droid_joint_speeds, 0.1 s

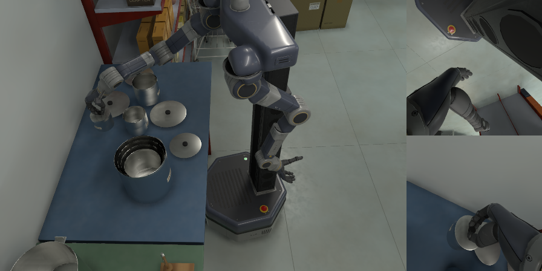R joints 9 55 -54 65 8 -84 64, 646 -110 971, 3 -2 -100, 89 -45 3, 12, tips 15 32 124, 23 59 125, 6 60 125, -10 43 56, -22 42 51. L joints 0 -42 0 60 0 -59 0, -209 194 646, -98 -1 -19, -19 0 98, 96, tips 15 21 118, 21 -115 119, 4 -115 120, -13 -116 117, -28 -113 96. Torso joints 665. Base. Camera 342 1041 2051, -8 -63 -77, -97 21 -7

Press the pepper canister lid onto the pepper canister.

[0.13, 0.02, 0.04, 0.45, 0.08, -0.30, -0.21, 1.00, 0.000, 0.000, 0.000, 0.000, 0.000, 0.000, 0.000, 0.000, 0.000, 0.000, 0.000, 0.000, 0.000, 0.000, 0.000, 0.00, 0.00, 0.00, 0.00, 0.00, 0.00, 0.00, 0.00, 0.000, 0.000, 0.000, 0.000, 0.000, 0.000, 0.000, 0.000, 0.000, 0.000, 0.000, 0.000, 0.000, 0.000, 0.000, 0.000, 0.000, 0.000, 0.00]
